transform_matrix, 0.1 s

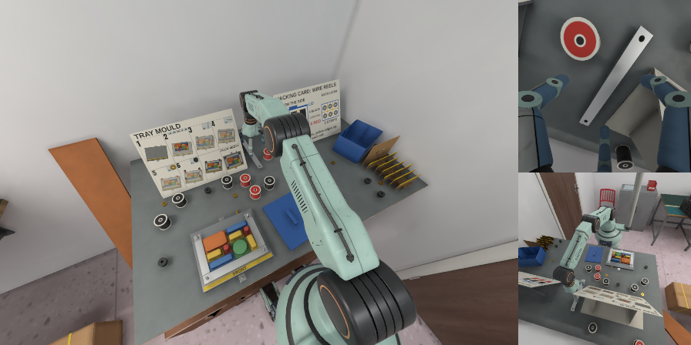R 668 -72 888, -2 0 -100, -4 100 0, 114, tips 0 -65 147, 56 33 147, -56 33 147. Base. Head -25 52. Camera 41 179 1521, 56 -26 -79, -42 -91 0
matrix: -0.999 -0.036 -0.015 0.668 -0.036 0.999 0.002 -0.072 0.015 0.002 -1.000 0.888; gripper: 0.114; thumb: 0.000 -0.065 0.147; index: 0.056 0.033 0.147; middle: -0.056 0.033 0.147
base: 0.000 0.000 0.000
head: -0.435 0.907

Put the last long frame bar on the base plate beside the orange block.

matrix: -0.999 -0.034 -0.006 0.671 -0.034 0.999 0.004 -0.070 0.006 0.004 -1.000 0.873; thumb: 0.000 -0.066 0.147; index: 0.056 0.032 0.147; middle: -0.057 0.033 0.146
head: -0.436 0.905
